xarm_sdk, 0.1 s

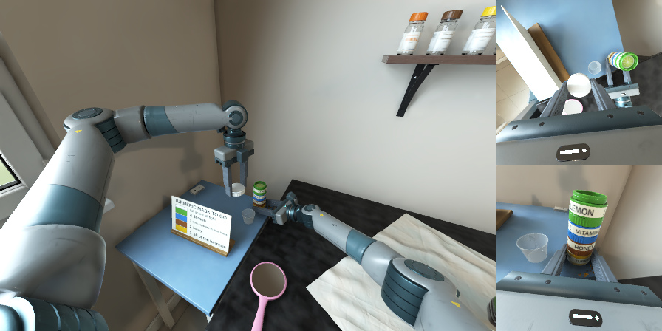R 735 313 18, 20 92 -34, 98 -21 0, 57. L 576 334 215, -2 0 -100, 96 -27 -1, 57. Base. Camera 135 46 617, 76 41 -51, 48 -88 0
right.set_servo_cartesian([734.9, 312.8, 17.7, 179.9, -69.8, 77.7])
right.set_gripper_position(375)
left.set_servo_cartesian([576.1, 333.8, 215.3, -179.2, 0.5, 74.6])
left.set_gripper_position(379)
base.move(0.0, 0.0, 0.0)

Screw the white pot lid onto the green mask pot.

right.set_servo_cartesian([734.9, 312.7, 17.2, 180.2, -69.7, 77.4])
right.set_gripper_position(306)
left.set_servo_cartesian([638.9, 326.3, 209.5, -180.0, -0.1, 96.0])
left.set_gripper_position(313)
base.move(-0.1, 0.0, 0.0)
